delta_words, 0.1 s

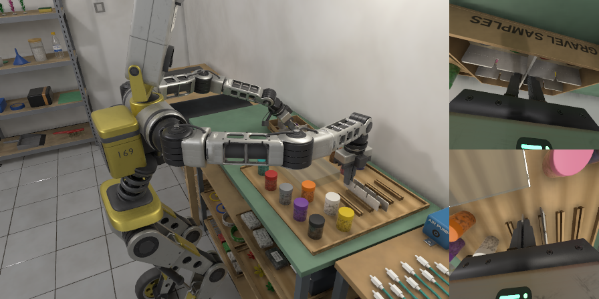R 383 649 853, 0 100 0, 92 0 39, 2. L 277 671 1288, 56 81 18, -30 0 95, 17. Base. Camera 705, -2 51 86, 100 5 0

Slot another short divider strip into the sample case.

R left 7 up 52 away 6 tipaway 2 ccw 1 tipleft 1 close 2 L up 20 tipaway 0 open 7 B500500500
